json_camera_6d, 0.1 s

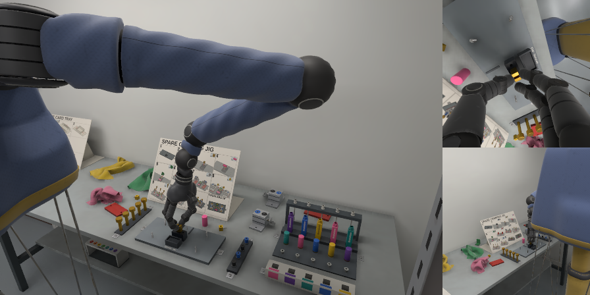R -161 281 1075, -16 92 36, -81 9 -58, 3, tips 0 -15 176, 15 14 178, -15 7 177. Base. Camera 1543, -3 -92 -38
{"arm": {"position": [-0.161, 0.281, 1.075], "rotation": [0.561, 0.389, -0.731, -0.812, 0.086, -0.577], "gripper": 0.003, "thumb": [0.000, -0.015, 0.176], "index": [0.015, 0.014, 0.178], "middle": [-0.015, 0.007, 0.177]}, "base": [0.000, 0.000, 0.000]}

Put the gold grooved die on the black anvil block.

{"arm": {"position": [-0.162, 0.282, 1.077], "rotation": [0.558, 0.390, -0.733, -0.814, 0.084, -0.575], "gripper": 0.000, "thumb": [0.000, -0.012, 0.174], "index": [0.015, 0.009, 0.177], "middle": [-0.015, 0.008, 0.177]}, "base": [0.000, 0.000, 0.000]}
